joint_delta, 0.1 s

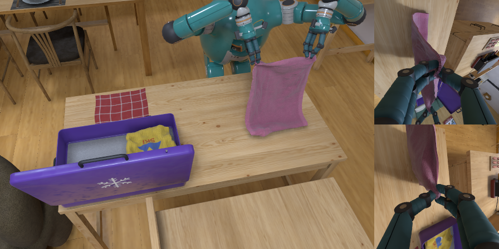R joints 132 73 -50 105 -84 96 -113, 534 -145 348, 51 24 -83, 86 -8 50, 0, tips 0 -8 146, 12 5 148, -12 3 146. L joints 127 70 -46 107 -86 92 70, 535 105 336, 51 -34 -79, 86 9 51, 0, tips 0 7 145, 12 -4 146, -12 -3 147. Torso joints 334. Base. Camera 1362 -614 1097, -60 14 -79, 22 98 1

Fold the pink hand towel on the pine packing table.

R493505504516533510517500t500532478i500471483m500476485 L491511503517537504510501t500469479i500524486m500525485 T499 B500500500
